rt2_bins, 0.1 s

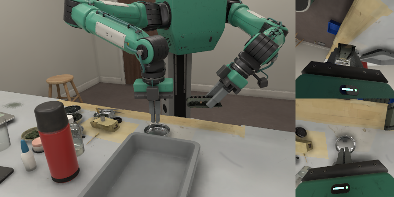R 594 -453 808, 0 0 -100, 47 88 0, 3. L 611 -267 834, -31 -57 -76, 88 -47 -1, 45. Camera 1147 -675 1122, -87 32 -38, 36 93 -6

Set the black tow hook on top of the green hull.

0 128 130 143 128 128 128 255 128 128 128 128 128 128 165
